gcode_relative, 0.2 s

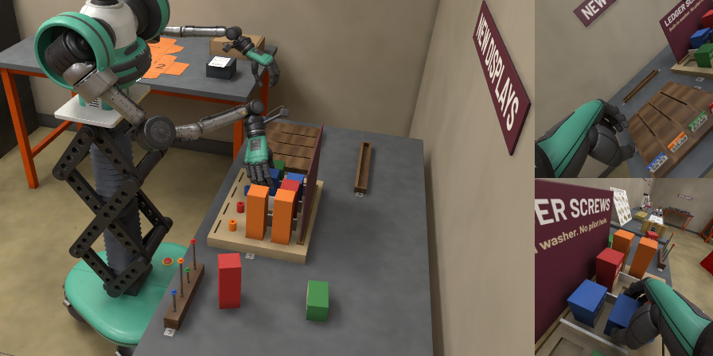R 528 -45 887, 39 1 -92, 2 -100 -1, 47, tips 14 15 124, 21 77 125, 4 77 125, -14 77 122, -28 74 109. L 398 438 981, 24 -5 -97, -95 20 -24, 28, tips 15 -25 124, 21 -68 125, 4 -68 125, -12 -69 122, -28 -71 110. Base. Camera 765 -1382 1804, -15 82 -56, 97 22 5

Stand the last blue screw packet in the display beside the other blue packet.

T1 G91 G1 X1.2 Y-2.0 Z-3.1 A0.0 B0.0 C0.0 S32.6
T2 G91 G1 X0.0 Y0.0 Z0.0 A0.0 B0.0 C0.0 S28.1
